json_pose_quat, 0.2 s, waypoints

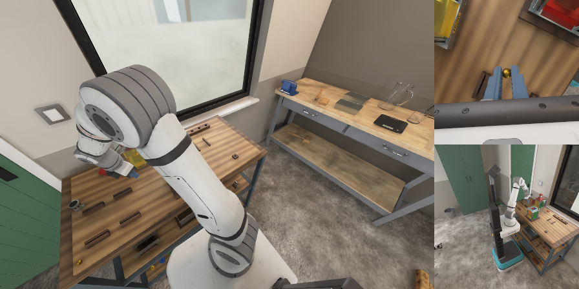R 506 213 157, 15 -21 -97, -84 -54 -1, 12. Base. Camera -8 105 707, 60 -39 -70, -55 -83 0
{"arm": {"position": [0.506, 0.213, 0.157], "rotation": [0.059, 0.871, -0.475, 0.117], "gripper": 0.012}, "base": [0.000, 0.000, 0.000]}

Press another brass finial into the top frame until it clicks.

{"arm": {"position": [0.468, 0.174, 0.180], "rotation": [0.062, 0.870, -0.475, 0.115], "gripper": 0.000}, "base": [0.000, 0.000, -0.001]}
